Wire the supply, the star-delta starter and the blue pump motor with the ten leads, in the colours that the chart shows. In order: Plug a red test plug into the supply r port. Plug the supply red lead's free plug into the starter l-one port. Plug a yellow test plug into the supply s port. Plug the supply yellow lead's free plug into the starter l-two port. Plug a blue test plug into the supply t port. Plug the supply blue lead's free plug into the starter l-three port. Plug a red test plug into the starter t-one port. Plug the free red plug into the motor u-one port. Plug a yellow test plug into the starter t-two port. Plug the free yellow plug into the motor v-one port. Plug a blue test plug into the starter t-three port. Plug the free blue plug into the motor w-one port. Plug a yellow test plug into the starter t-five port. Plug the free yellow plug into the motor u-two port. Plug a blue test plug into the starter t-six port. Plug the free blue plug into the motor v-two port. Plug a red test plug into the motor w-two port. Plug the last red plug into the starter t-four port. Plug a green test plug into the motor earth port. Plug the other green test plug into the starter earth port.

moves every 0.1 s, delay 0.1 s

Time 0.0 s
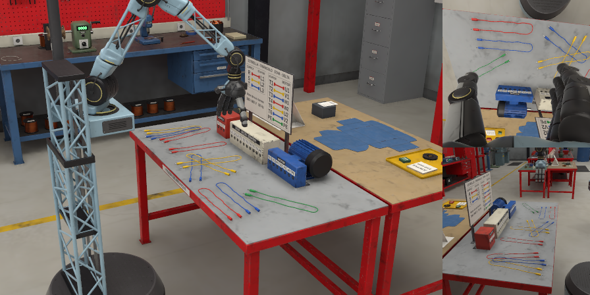C522 R516705863500600500452500588152t500408676i530590678m500590678r470590678e427563851

hold
Ri500503499r500503499
Ri500513494r500513494
Ri500520490r500520490
Ri500528483r500528483
Ri500522485r500522485
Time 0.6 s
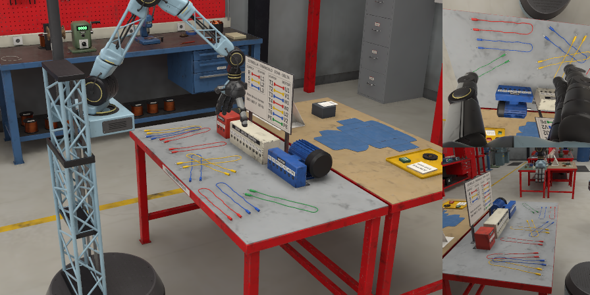C522 R516705863500600500452500588152t500408676i530606671m500590678r470606671e427563851

Ri500512491r500512491
Ri500506495r500506495
Ri500503497r500503497
hold
R498501503500502500500t500504500m500497500
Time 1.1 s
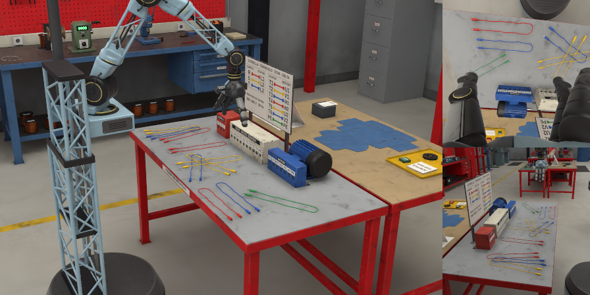C522 R516705863500600500452500588152t500407676i530622659m500590678r470622659e427563851

R495504508500504500500t500507500m500493500
R491507516500507500500t500510500m500490500
R487509522500511500500t500510500m500490500
R484511526500514500500t500510499m500490499
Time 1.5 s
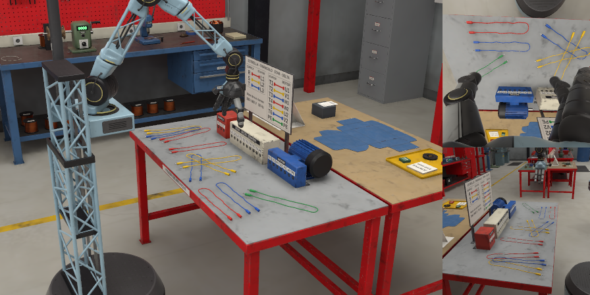C522 R513707867500600500460499591142t500416676i530621660m500581679r470621660e427563853

R481513530501516500500t500508499m500490499
R479515534501517500500t500507500m500490500
R478516536501518500500t500506500m500490500
R478516538501519500500t500507500m500489500
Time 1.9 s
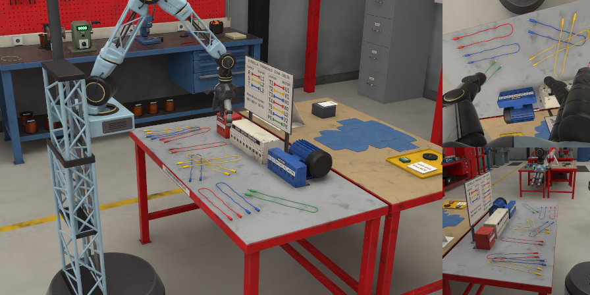C522 R505713881500600501483499599120t500425676i530621660m500569678r470621660e426562860

R478516537501519500500t500508500m500488500
R477516537501518500500t500508500m500488500
R477516537501518500500t500508500m500488500
R477516537501519500500t500508499m500488497
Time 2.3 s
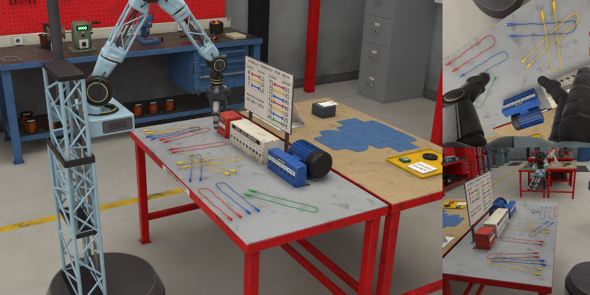C522 R495720897500600502512498599097t500434676i530621660m500554678r470621660e426562870

R478517537501519500500t500509500m500489492
R477517537501519500500t500509500m500489488
R478516537501518500500t500510500m500490485
R477516537501518500500t500510500m500490490
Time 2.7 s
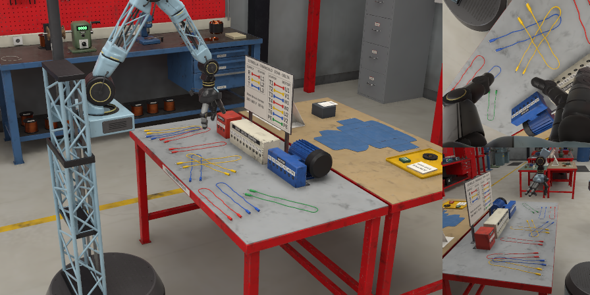C522 R486727913501600503540497592073t500443676i530621660m500539668r470621660e426563881

R477516537501519500500t500510496m500490495
R477516536500519500500t500510491m500490499
R478516537500518500500t500511486m500494499
R478516537501518499500t500510485m500494499
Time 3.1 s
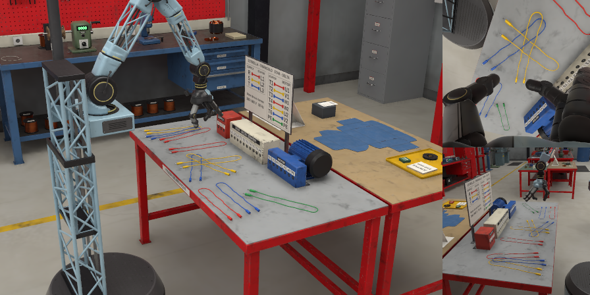C522 R476734929502600502564497577047t500456671i530621660m500527661r470621660e424566895

R478516537501519499500t500510490m500495500
R477516537501519499500t500508495
R477517537501518500500t500507499
R477516537500518500500t500506500
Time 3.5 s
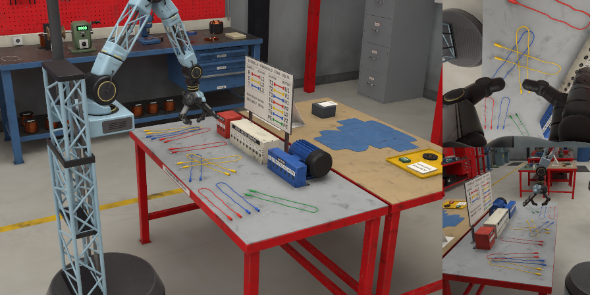C522 R467741945503600502583496555030t500468657i530621660m500521660r470621660e421569911

R477516536500519499500t500506501
R477516537501519499500t500506500
R478517537501518499500
R479516537500518499500t500501499m500497498
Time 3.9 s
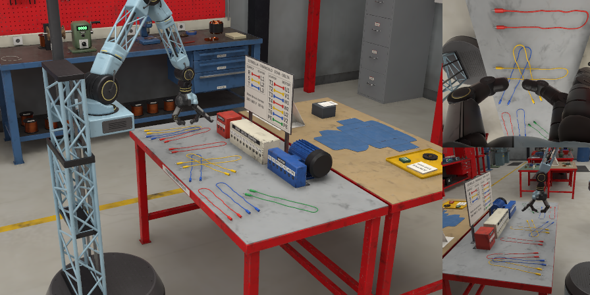C522 R456750962504600501596495526023t500475658i530621660m500521660r470621660e412577931

R477516537500519499500t500503498i500501499m500492496r500501499
R476516538501519499500t500502500i500504496m500500499r500504496
R478517537501519499500t500502499i500503497m500498499r500503497
R478516536500518499500t500501501i500505496m500504502r500505496
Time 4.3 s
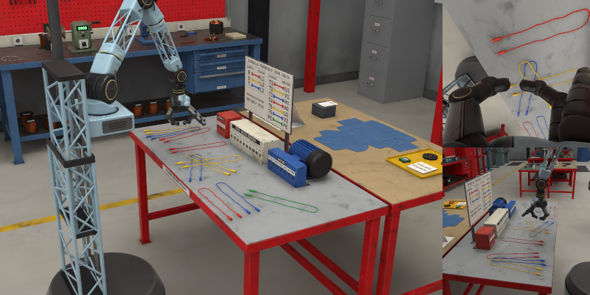C522 R448756977505600500600495501017t500477657i530620661m500517658r470620661e403583943

R477516537500518499500
R477516537501519499500t500500501i500505496
R478517536501519500500i500502498
R478517536500518500500
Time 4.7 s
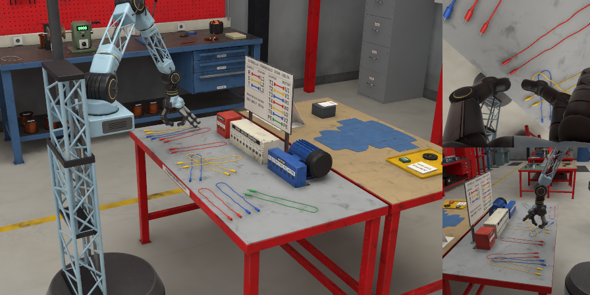C522 R437764994506600498595494469019t500477658i530625657m500520660r470624657e387595960

R477517537500518499500
R477516537500519499500i500502498
R478516537501519499500i500503497
R479516536501518499500
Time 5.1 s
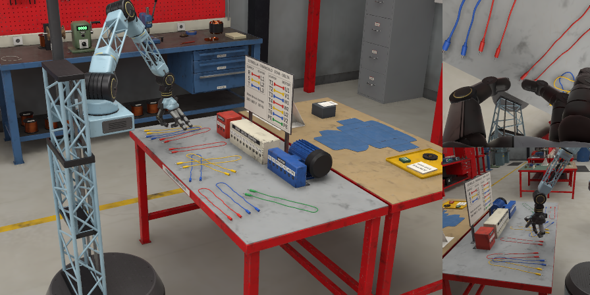C522 R428770999505600496584493446020t500477658i530622659m500520660r470625657e376604969

R479515535500517499500
R481513532500516499500
R483512528501514500500
R487510522501511500500
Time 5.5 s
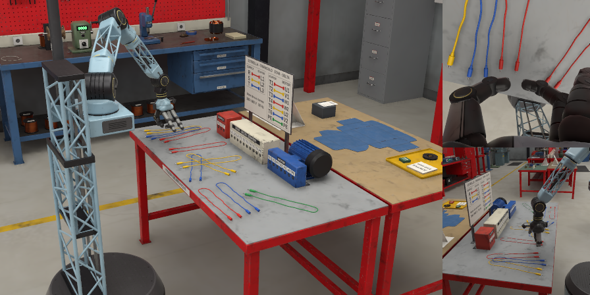C522 R420776999505600494568492427020t500477658i530622659m500520660r470625657e364616976

R490507516500508500500
R494504509500505500500
R498502503
hold
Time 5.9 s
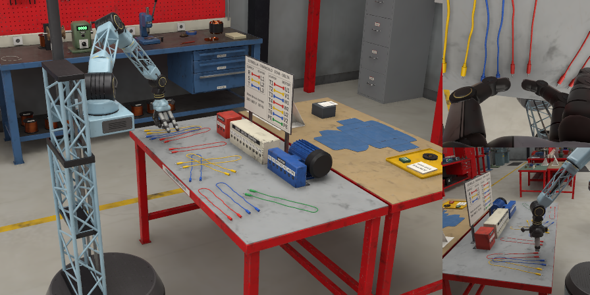C522 R416779999505600493559492420020t500477658i530622659m500520660r470625657e359623979

R500499500
hold
hold
R503506502
R505514504
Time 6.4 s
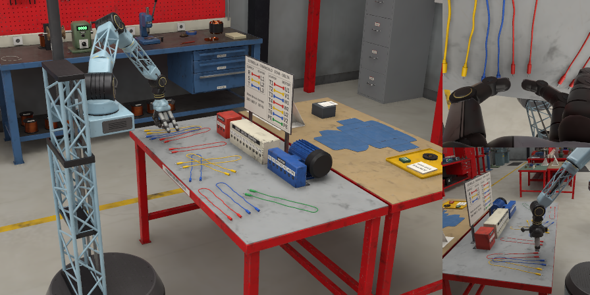C522 R416779999505600493559492420020t500477658i530622659m500520660r470625657e359623979

R508525506500499500500
R509531507500498500500
R507527505
R503519503
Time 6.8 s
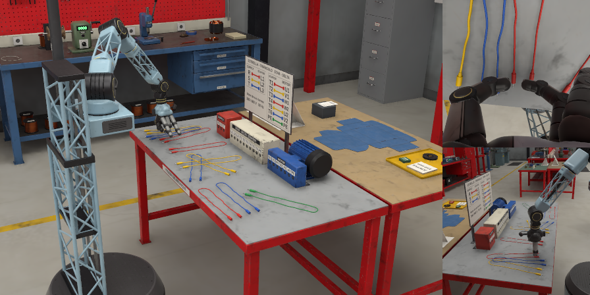C522 R419789999505600493561492421020t500477658i530622659m500520660r470625657e363632983

R500509500
R500503500
hold
hold
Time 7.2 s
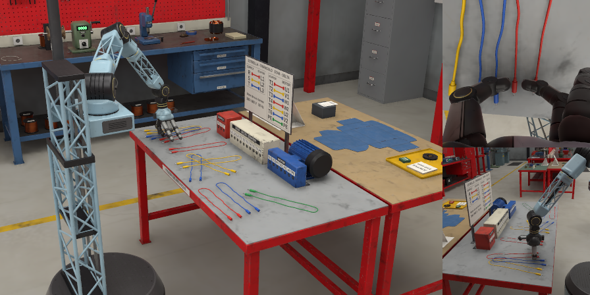C522 R420794999505600493561492421020t500477658i530622659m500520660r470625657e364636984

hold
R501501499
R501502499
R500503500
R500503500
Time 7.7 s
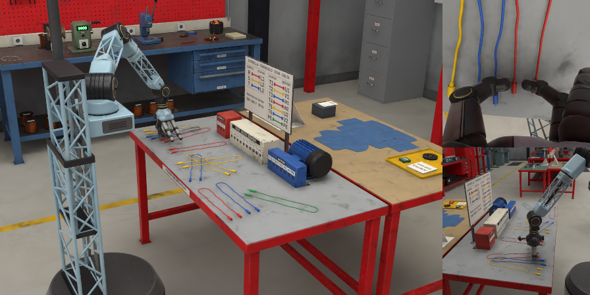C522 R420795999505600493561492421020t500477658i530622659m500520660r470625657e365636984

R500503500
R500503499
R500503499
R500503500
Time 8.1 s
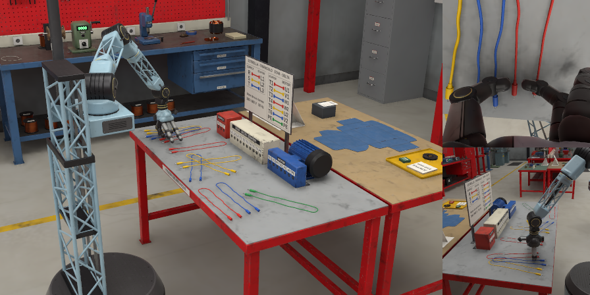C522 R420796999505600493561492421020t500477658i530622659m500520660r470625657e365637984

R500503500
R500503500
R500503500
R500503500
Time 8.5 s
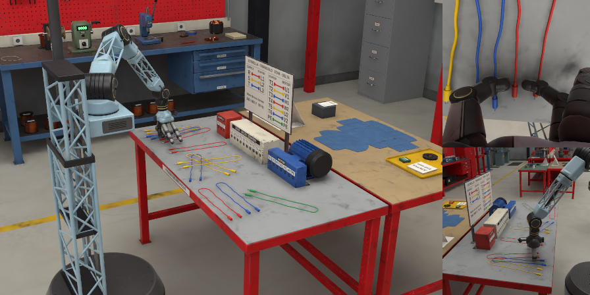C522 R420798999505600493561492421020t500477658i530622659m500520660r470625657e365639985

R500504499
R500500499
R500499499
hold
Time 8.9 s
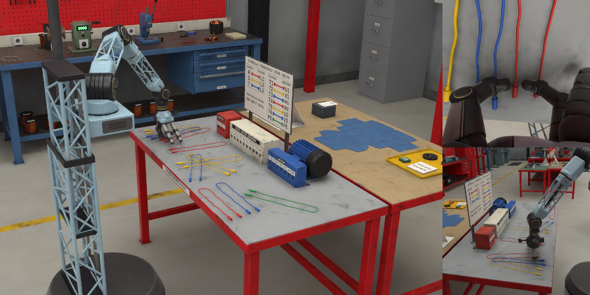C522 R420798999504600494561492421019t500478658i530622659m500520660r470625657e365639985

hold
hold
hold
R500500499t500503500i500502498m500497500
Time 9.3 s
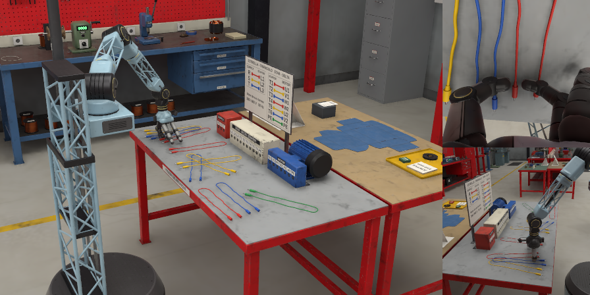C522 R420798999505600493561492421019t500477658i530622659m500520660r470625657e365639985

Rt500505500m500495500
R500500499
R500500499t500504500i500503497m500495500
Rt500503500m500495500
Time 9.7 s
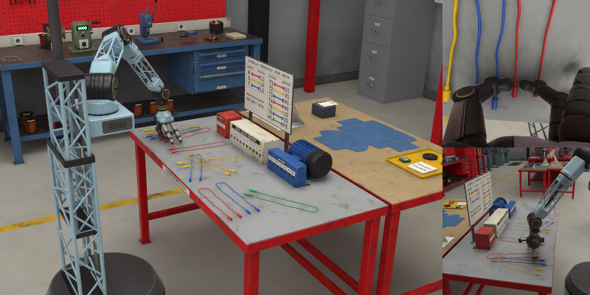C522 R420798999505600493561492421011t500481658i530621660m500516660r470625657e365639985

Rt500503500
Rt500504500m500495500
Rt500504500m500495500
Rt500504500m500495500
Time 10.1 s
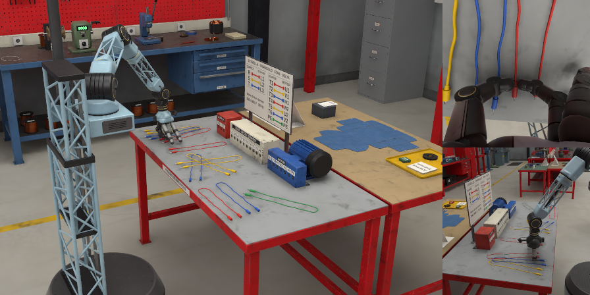C522 R420798999505600493561492421002t500485658i530621660m500510660r470625657e365639985

Rt500500499m500499500
Rt500503498i500502498m500495497r500498502
R500499500i500500499m500494497r500496504
R500495500t500504498i500499500r500495504
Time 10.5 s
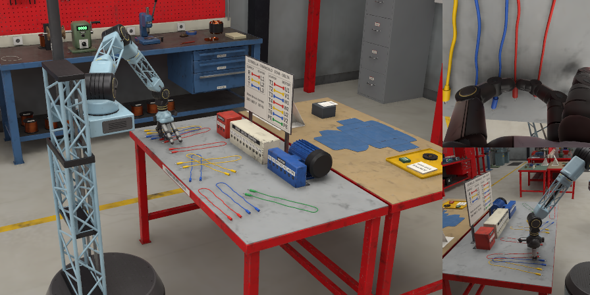C522 R420798999505600493561492421000t500486658i530620661m500508660r470624658e365639985

R500489499i500499500r500496504
R500481499t500504498i500501500m500494497r500495504
R500475500i500499501r500492506
R500478500i500497502r500492506
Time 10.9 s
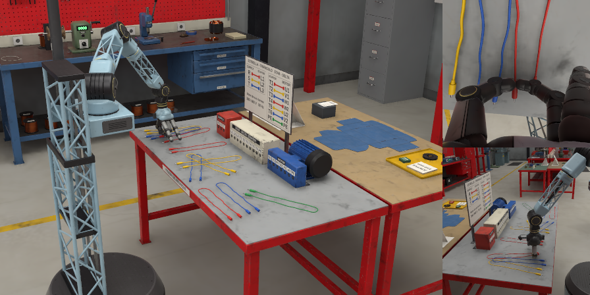C522 R420792999505600494561492421000t500486658i530615665m500508660r470618663e364635984

R500485500500500500500i500494504r500492506
R500494500r500492505
Ri500494504r500493505
Ri500493504r500495503
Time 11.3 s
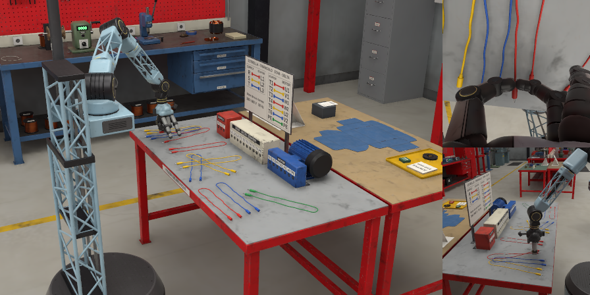C522 R420787999505600494561492421000t500486658i530610669m500508660r470608670e363630982

R500499500r500496502
Ri500496502r500499500
Ri500496502r500498501
R501499500500498500500i500495502r500496502
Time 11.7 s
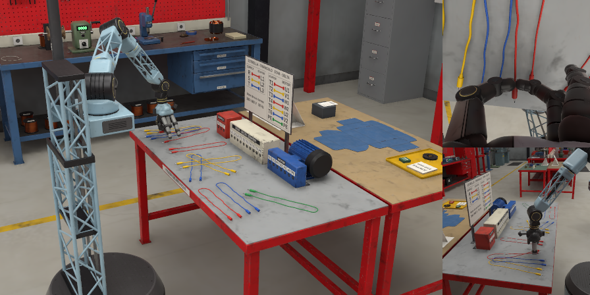C522 R420786999505600494561492421000t500486658i530603673m500508660r470604672e363630982

R503497500500493499500
R506494501499486499500i500496502
R511491502499475498500t500505498i500496502m500493496r500497501
R516490502498467497500t500505497m500492495
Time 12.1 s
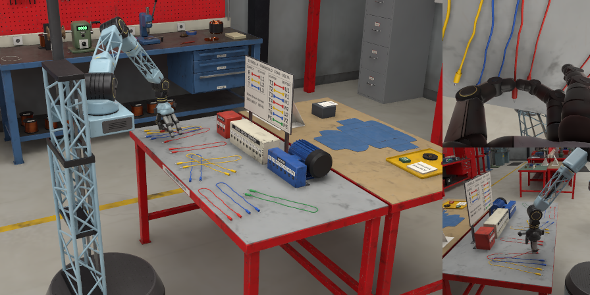C522 R422785999507600494572491432000t500486658i530597675m500508660r470600675e364629982

R519490502498462497500t500506496m500491494r500497501
R519491503499460497500t500507496i500499500m500489493r500497501
R522493502500460496500t500508496m500488493
R523495502501459496500t500508495m500487492
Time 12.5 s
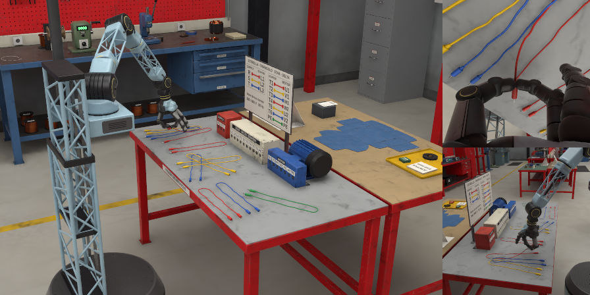C522 R430781999514599498597486482000t500487658i530594676m500508660r470595676e371623979

R523496502501459496500
R523497502501460497500
R523498502502461497500
R523498502503462498500
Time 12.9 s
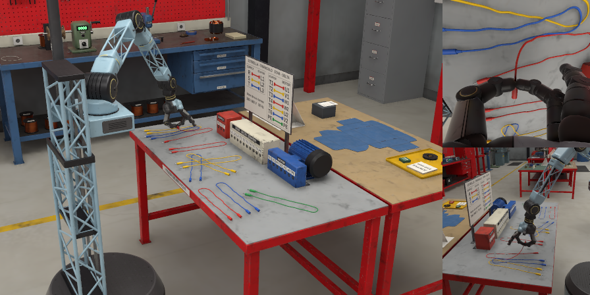C522 R440780999517598509589480541000t500487658i530594676m500508660r470595676e386618975

R522498502503465498500
R520498501503467499500
R518499501503469499500
R519499501503471500500
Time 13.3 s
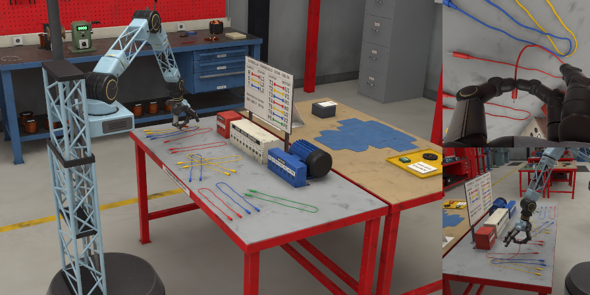C522 R449779999512597521555475579000t500487658i530594676m500508660r470595676e408615967

R518500501503472500500
R518500501502473501500
R518500502502473501500
R519500503503473501500
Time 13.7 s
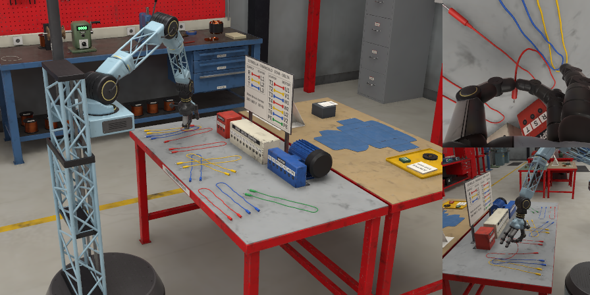C522 R456778999503596527518472594000t500487658i530594676m500508660r470595676e431618956

R520502503503472502500
R523503504503471502500
R526505505503471502500
R531513510503475502500e533549484
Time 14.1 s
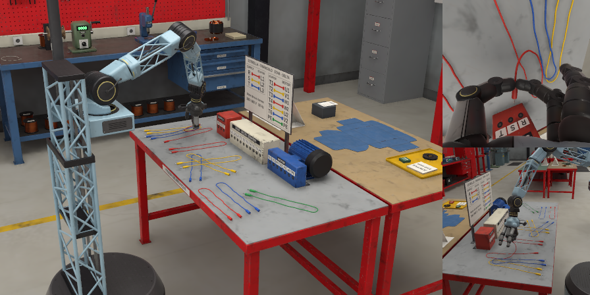C522 R465779999490595529477469592000t500487658i530594676m500508660r470595676e453629942

R536521515502480502500e516552502
R530521515501488502500e506544508
R521514510501495501500
R511505504t500507496m500488493
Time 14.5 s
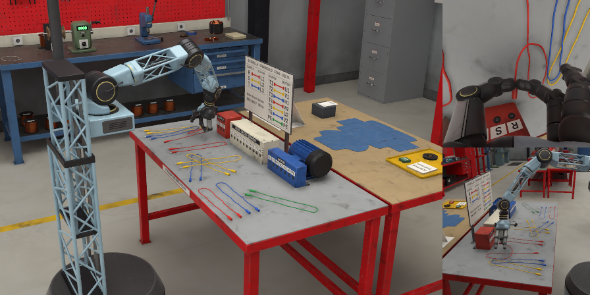C522 R478787999479594527455466583000t500487658i530594676m500508660r470595676e462649940

Rt500506497m500490494r500499500
Rt500504498i500499501m500494496r500499501
R500500500t500503498i500499500
hold
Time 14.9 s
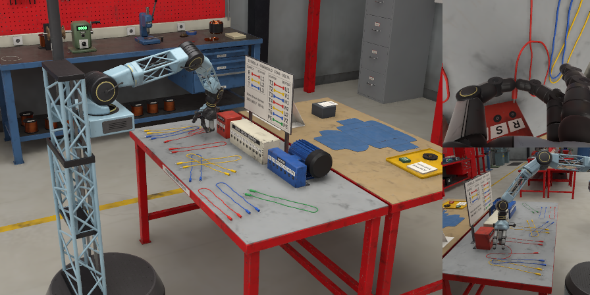C522 R479787999479594528455466582000t500487658i530594676m500508660r470594676e462653940

R502499500
R504498500
R505498500
R505499501
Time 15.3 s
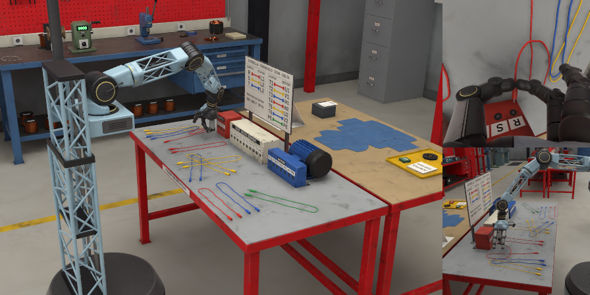C522 R481787999480594528455466582000t500487658i530593676m500508660r470594677e463653940

R505500502
R505500503
R505500503
R505500503
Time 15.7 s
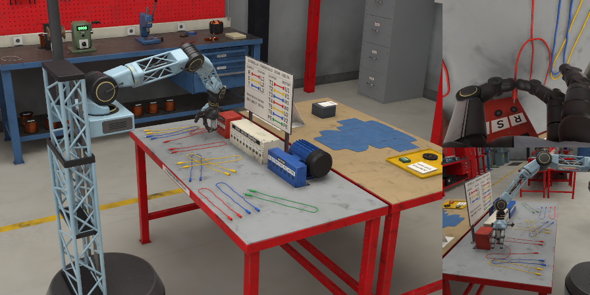C522 R483787999480594528455466582000t500487658i530593676m500508660r470594677e463654940

R505500503
R505499502
R504500502
R505500503
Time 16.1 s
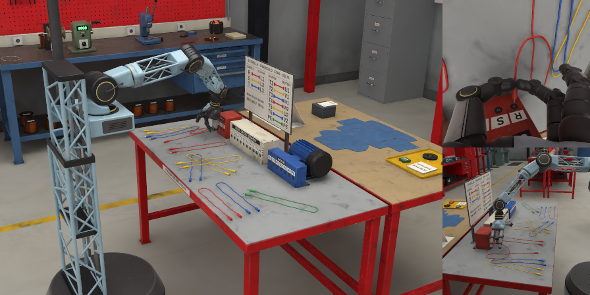C522 R485787999479594528455466582000t500487658i530593676m500508660r470594677e462657941

R504501503
R504501503
R504501503
R504502503
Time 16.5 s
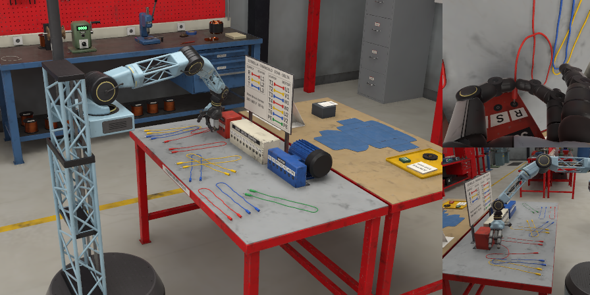C522 R487787999480594528455466582000t500487658i530593676m500508660r470594677e462659942

R504503502
R505501503
R504499502501499497500
R503496501503498494500
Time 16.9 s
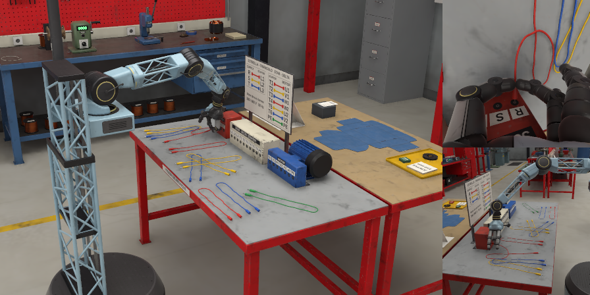C522 R489788999480594528455466582000t500487658i530593676m500508660r470594677e462661942

R503494501505497492500t500505498i500501500m500493496r500501499
R503494500505496492500t500506497m500491495
R503495500504497494500t500507496m500490494
R504496501t500508495m500489493
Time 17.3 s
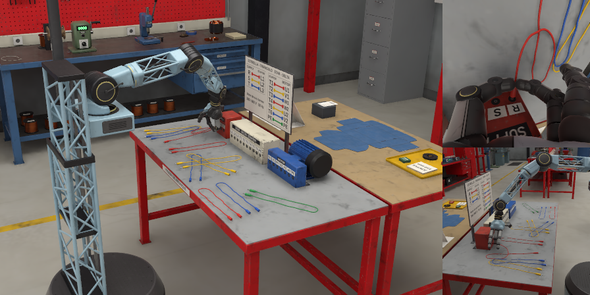C522 R489787999488594533447466578000t500486659i530594676m500508660r470594676e462655941

R503499501t500509494m500488493
R503499501m500487492
hold
hold
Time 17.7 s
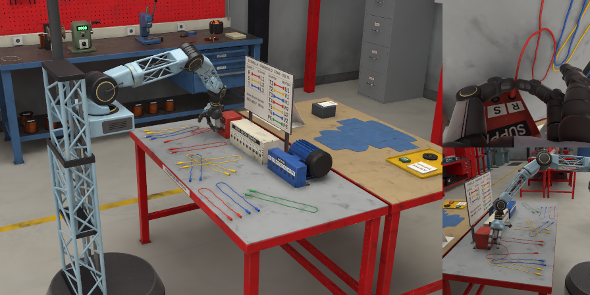C522 R489786999489594534447466577000t500486659i530594676m500508660r470595676e462654941

hold
R503498501
R504498502
R506498503
R508499503
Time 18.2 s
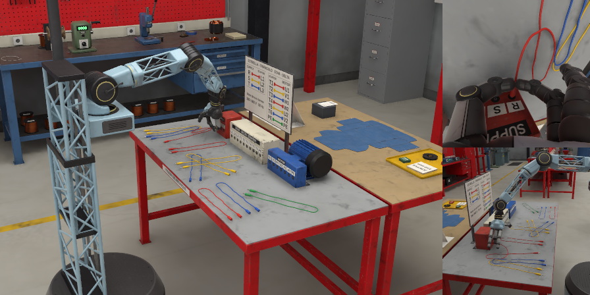C522 R490786999489594534447466577000t500486659i530594676m500508660r470595676e462654941

R510498504
R510498504
hold
R505498501
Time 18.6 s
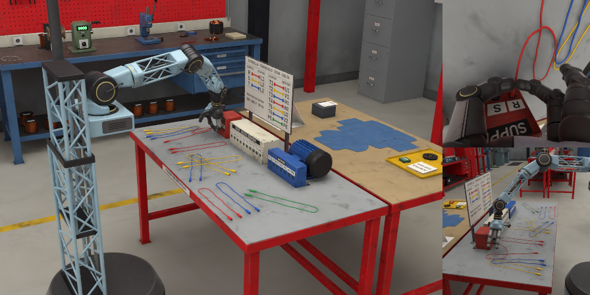C522 R491787999488594533447466577000t500486659i530594676m500508660r470595676e462656941

R503498500
R502498500
hold
hold
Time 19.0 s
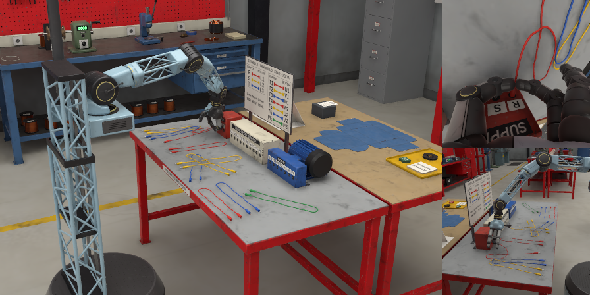C522 R491787999489593534447466577000t500486659i530594676m500508660r470595676e462655941

R500500500
hold
R500500500500500500500
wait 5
Rt500508496m500489494
Rt500503498m500496498
Rt500499500m500501500
hold
Rt500499500
Rt500498500m500502500
Rt500496500m500503500
